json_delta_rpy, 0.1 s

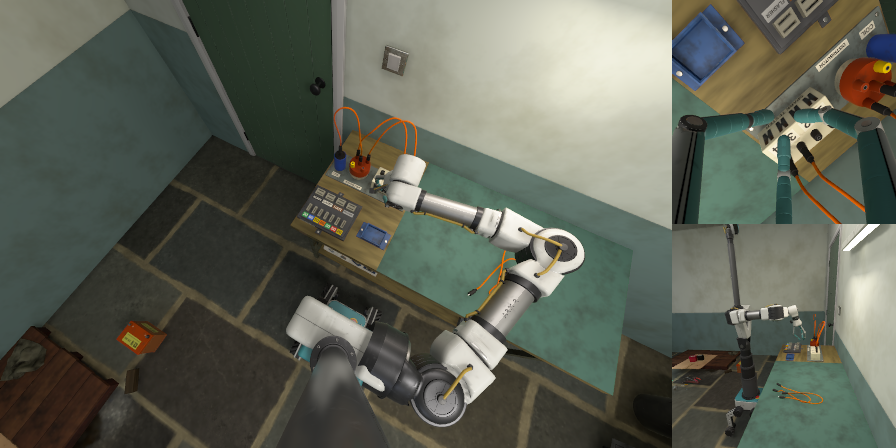R 546 82 189, 25 16 -95, 90 31 29, 26, tips 0 -20 199, 17 10 200, -17 10 199. Base. Camera 43 23 1068, 32 17 -93, 47 -88 0

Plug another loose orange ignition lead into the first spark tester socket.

{"arm": {"position": {"x": -2.2, "y": -23.4, "z": -3.3}, "rotation": {"roll": -1.0, "pitch": 2.0, "yaw": -0.3}}}
